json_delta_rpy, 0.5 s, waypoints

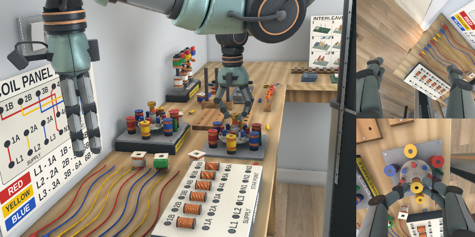R 123 -285 905, -2 1 -100, -72 69 2, 26, tips 0 -22 146, 12 22 146, -12 21 147. L 599 129 1081, 0 0 -100, 0 -100 0, 126, tips 0 75 145, 12 -74 147, -12 -74 147. Base. Camera 642 730 1288, -30 -90 -32, -94 34 -5

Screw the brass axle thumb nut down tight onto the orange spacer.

{"right": {"position": {"x": 1.4, "y": 1.0, "z": -0.2}, "rotation": {"roll": 0.0, "pitch": -0.8, "yaw": 39.7}, "thumb": {"thumb_x": 0.0, "thumb_y": 0.7, "thumb_z": 0.0}, "index": {"index_x": 0.0, "index_y": 0.6, "index_z": 0.3}, "middle": {"middle_x": 0.0, "middle_y": 0.1, "middle_z": -0.1}}, "left": {"position": {"x": 0.1, "y": 0.0, "z": -0.1}}, "base": {"forward": -0.2, "left": 0.1, "turn_left": 0.0}}
